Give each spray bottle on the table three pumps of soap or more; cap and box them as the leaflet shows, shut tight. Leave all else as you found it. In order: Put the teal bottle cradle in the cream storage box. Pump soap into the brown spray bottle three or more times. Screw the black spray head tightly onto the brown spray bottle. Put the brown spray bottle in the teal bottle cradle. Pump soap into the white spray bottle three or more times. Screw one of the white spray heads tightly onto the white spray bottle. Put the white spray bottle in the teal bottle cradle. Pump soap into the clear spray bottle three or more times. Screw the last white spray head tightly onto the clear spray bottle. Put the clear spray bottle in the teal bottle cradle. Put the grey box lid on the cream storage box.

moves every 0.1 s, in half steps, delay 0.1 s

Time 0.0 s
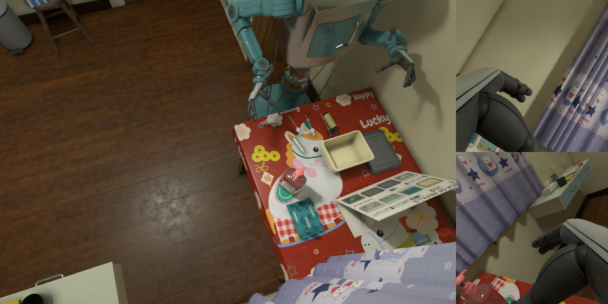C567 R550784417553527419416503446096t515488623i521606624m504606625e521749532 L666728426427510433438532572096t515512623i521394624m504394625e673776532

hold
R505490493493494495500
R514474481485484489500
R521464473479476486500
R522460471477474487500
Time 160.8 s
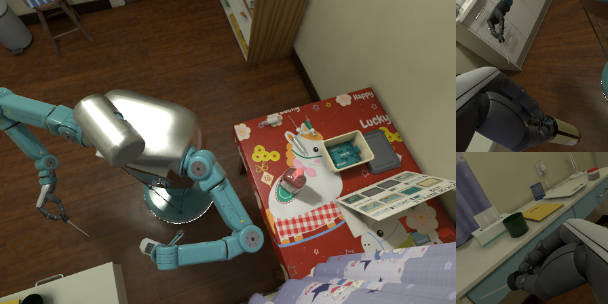C567 R336803305567543439432499426004t516535624i522554626m504555625e296734395 L439794272508600498595492470012t515469624i521444626m504442625e523764278

Lt502492498m500502499
hold
hold
hold
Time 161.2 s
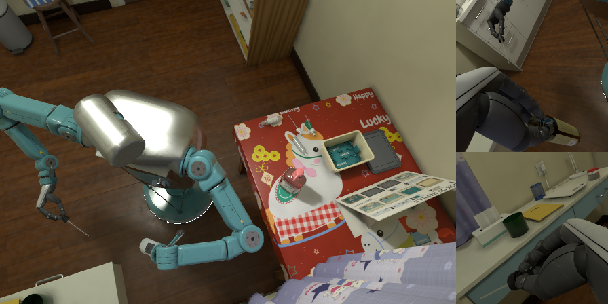C567 R336803305567543439432499426004t516535624i522554626m504555625e296734395 L439794272508600498595492470012t515469624i521444626m504442625e523764278

hold
hold
hold
hold
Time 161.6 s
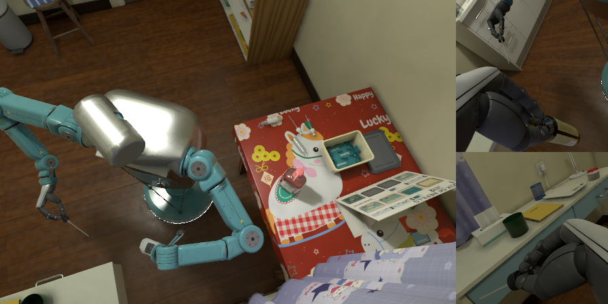C567 R336803305567543439432499426004t516535624i522554626m504555625e296734395 L439794272508600498595492470012t515469624i521444626m504442625e523764278

hold
hold
hold
hold
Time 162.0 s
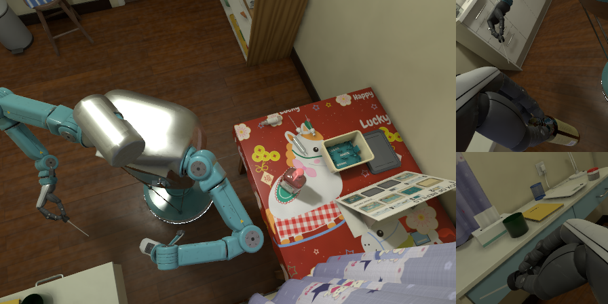C567 R336803305567543439432499426004t516535624i522554626m504555625e296734395 L439794272508600498595492470012t515469624i521444626m504442625e523764278

B497499501
B490498503
B480496506
L500498502 B469494510
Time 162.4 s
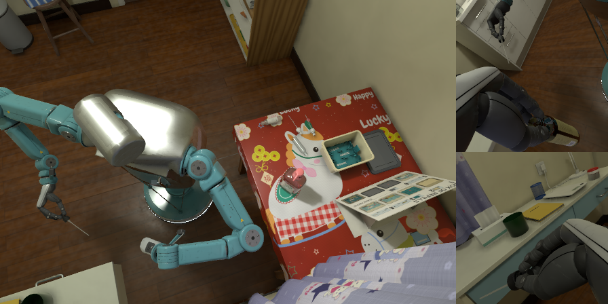C567 R336804306567543439433500426004t516535624i522554626m504555625e296734396 L439794273508600498595492471012t515469624i521444626m504442625e524764280

B460492513
B453491515
B446489516
B441488518
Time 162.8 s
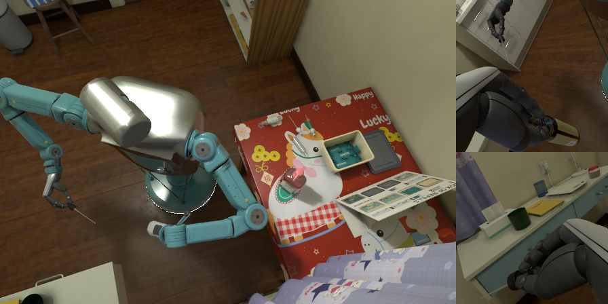C567 R341803319569543442436500424004t516535624i522554626m504555625e297734408 L445794291508600498596492474012t515469624i521444626m504442625e529764300

B437487520
B435487520
B435486520
B436486520
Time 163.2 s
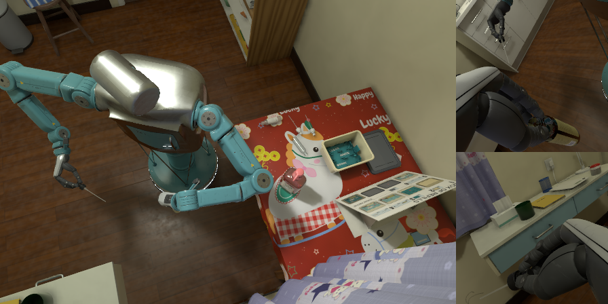C567 R347803342572543446440500420004t516535624i522554626m504555625e298734428 L453794319508600498598492480012t515469624i521444626m504442625e536764334

B438487520
B442488518
B447490516
B454491514
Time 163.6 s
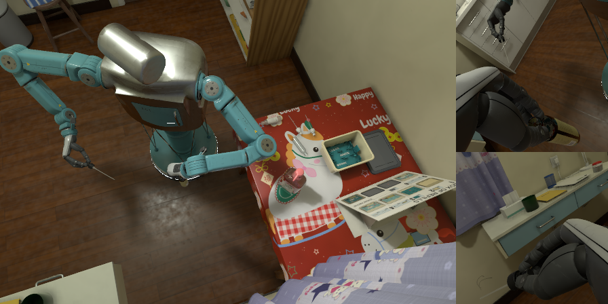C567 R352803365575543450445499416004t516535624i522554626m504555625e298734447 L459794349508600499599492486012t515469624i521444626m504442625e541764368

B463492512
B472494509
B481497506
B491499503
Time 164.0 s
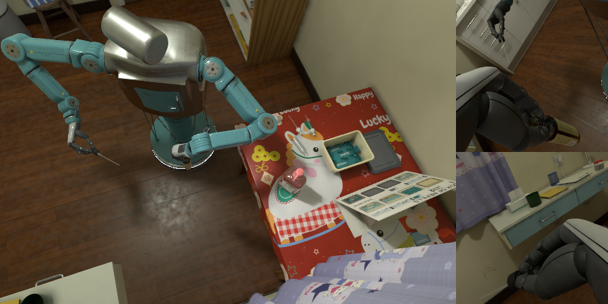C567 R354803379577542453448499415004t516535624i522554626m504555625e297734460 L461794367508600499599492489012t515469624i521444626m504442625e543764390

B496503504
B494510510
B488520519
B481529528
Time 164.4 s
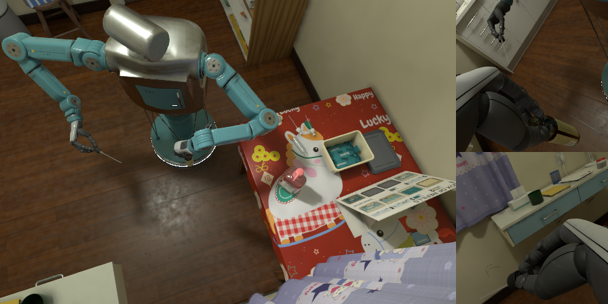C567 R357804381578542454450500414004t516535624i522554626m504555625e299734460 L465794370509600499599491491012t515469624i521444626m504442625e546764395

B475537536
B470543543
B467548548
B465551552
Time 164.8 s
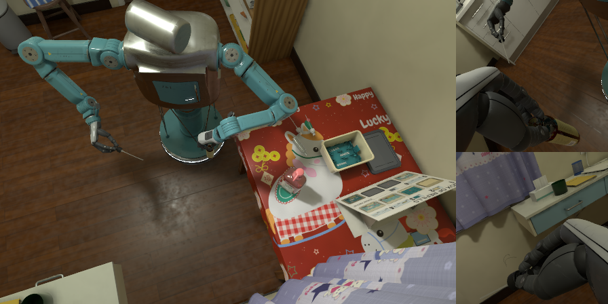C567 R383804382583542463459500409004t516535624i522554626m504555625e318734455 L492794383508600500600492502012t515469624i521444626m504442625e570764416

B463553554
Rt499514495i499493497 B463554555
B464553553
B466550550
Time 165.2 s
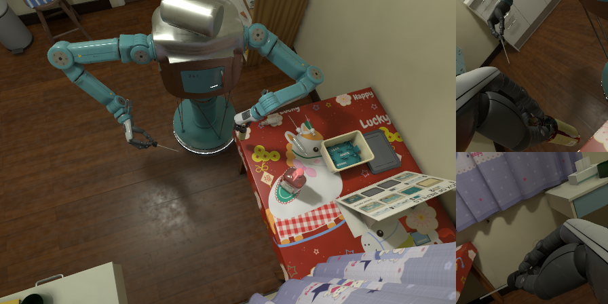C567 R423803389587543477475500403004t516535624i522554626m504555625e346734450 L530794408508600501598492518012t515469624i521444626m504442625e602764453

B469546546
B473541541
B478534534
B483525525
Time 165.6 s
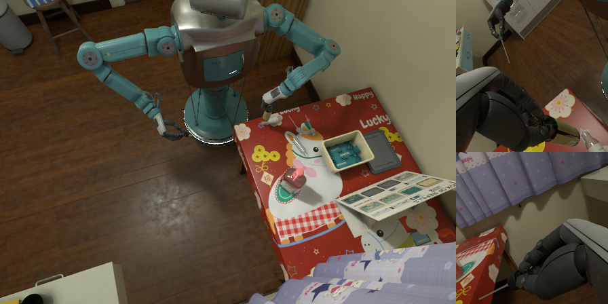C567 R457803401590543489489499401004t515536624i522554626m504556625e372734450 L560794435508600502594492532012t515469624i521444626m504442625e625764489

B489516516
Rt500515495i498492497 B495508508
B504505502
B515509500
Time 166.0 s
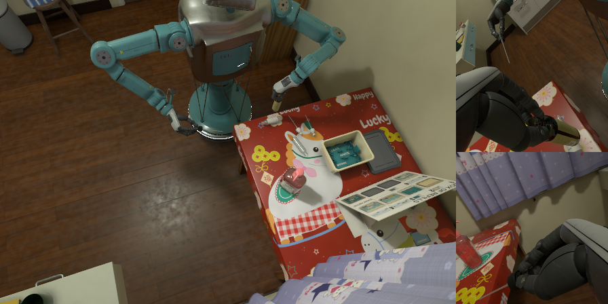C567 R470803407590543494494499400004t515536624i522554626m504556625e382734451 L570794446507600503593492537012t515469624i521444626m504442625e632764505

B526518501
B535526502
B542532502
B546535502
